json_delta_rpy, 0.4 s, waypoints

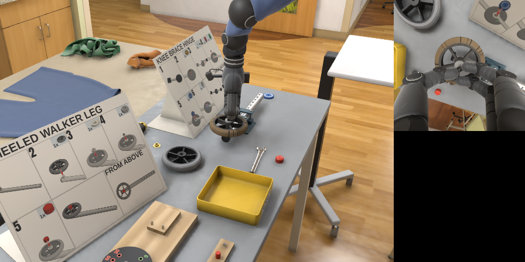R 791 -258 926, -1 0 -100, 56 -83 -1, 0, tips 0 -14 159, 15 14 162, -15 4 157. Base. Camera 116 740 1585, 55 -66 -51, -77 -64 1

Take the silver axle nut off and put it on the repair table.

{"arm": {"position": {"x": -15.2, "y": -22.4, "z": 21.6}, "rotation": {"roll": -0.3, "pitch": -0.3, "yaw": -1.1}, "thumb": {"thumb_x": 0.0, "thumb_y": 7.1, "thumb_z": -4.2}, "index": {"index_x": 0.0, "index_y": -10.8, "index_z": -6.1}, "middle": {"middle_x": 0.0, "middle_y": 0.9, "middle_z": 0.8}}}
